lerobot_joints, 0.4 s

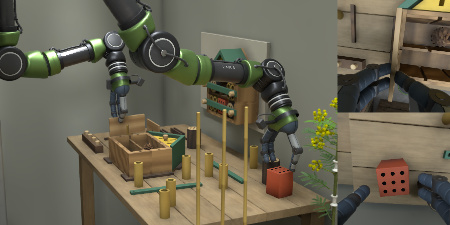R joints 8 28 54 -39 -79 -91, 616 -364 94, 0 2 -100, 1 100 2, 69, tips 0 -43 145, 12 43 147, -12 42 146. L joints -3 -8 110 34 -102 90, 406 159 143, 4 11 -99, -17 -98 -11, 0, tips 0 7 144, 12 -9 146, -12 -9 146. Torso joints 828. Base. Camera -424 -1413 555, 53 82 -22, 84 -55 -1
{"right_j1.pos": 8.1, "right_j2.pos": 27.6, "right_j3.pos": 54.4, "right_j4.pos": -39.4, "right_j5.pos": -79.2, "right_j6.pos": -90.8, "right_grip.pos": 54, "right_thumb_x.pos": 0.0, "right_thumb_y.pos": -43.2, "right_thumb_z.pos": 145.5, "right_index_x.pos": 11.5, "right_index_y.pos": 42.7, "right_index_z.pos": 146.7, "right_middle_x.pos": -11.5, "right_middle_y.pos": 42.4, "right_middle_z.pos": 146.3, "left_j1.pos": -2.9, "left_j2.pos": -8.3, "left_j3.pos": 109.6, "left_j4.pos": 34.2, "left_j5.pos": -102.1, "left_j6.pos": 89.6, "left_grip.pos": 0, "left_thumb_x.pos": 0.0, "left_thumb_y.pos": 7.4, "left_thumb_z.pos": 144.2, "left_index_x.pos": 11.5, "left_index_y.pos": -9.1, "left_index_z.pos": 145.7, "left_middle_x.pos": -11.5, "left_middle_y.pos": -9.2, "left_middle_z.pos": 145.6, "t1.pos": 828.2, "forward.pos": 0.0, "left.pos": 0.0, "turn_left.pos": 0.0}

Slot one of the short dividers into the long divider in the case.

{"right_j1.pos": 8.1, "right_j2.pos": 27.6, "right_j3.pos": 54.4, "right_j4.pos": -39.4, "right_j5.pos": -79.2, "right_j6.pos": -90.8, "right_grip.pos": 55, "right_thumb_x.pos": 0.0, "right_thumb_y.pos": -43.1, "right_thumb_z.pos": 145.3, "right_index_x.pos": 11.5, "right_index_y.pos": 42.6, "right_index_z.pos": 146.8, "right_middle_x.pos": -11.5, "right_middle_y.pos": 42.1, "right_middle_z.pos": 146.2, "left_j1.pos": -2.8, "left_j2.pos": -8.4, "left_j3.pos": 108.2, "left_j4.pos": 34.1, "left_j5.pos": -100.9, "left_j6.pos": 88.7, "left_grip.pos": 0, "left_thumb_x.pos": 0.0, "left_thumb_y.pos": -18.0, "left_thumb_z.pos": 129.8, "left_index_x.pos": 11.5, "left_index_y.pos": 15.5, "left_index_z.pos": 131.9, "left_middle_x.pos": -11.5, "left_middle_y.pos": 15.5, "left_middle_z.pos": 131.7, "t1.pos": 828.2, "forward.pos": 0.0, "left.pos": -0.2, "turn_left.pos": 0.0}
